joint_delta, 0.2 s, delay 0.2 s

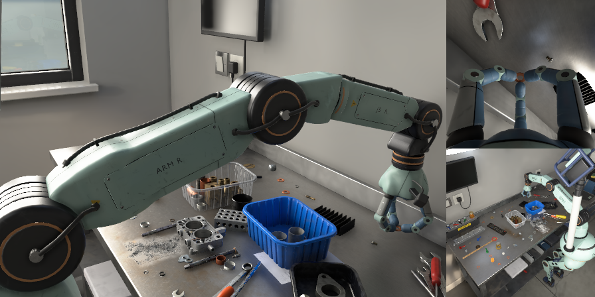R joints 6 54 42 1 74 -121, 661 -66 26, 1 0 -100, -43 90 0, 15, tips 0 -17 132, 13 7 132, -13 7 132. Torso joints 237. Base. Camera -72 -539 488, 49 80 -34, 85 -52 1

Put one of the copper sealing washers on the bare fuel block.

R501387600500514499485t500503498i496498497m505498497
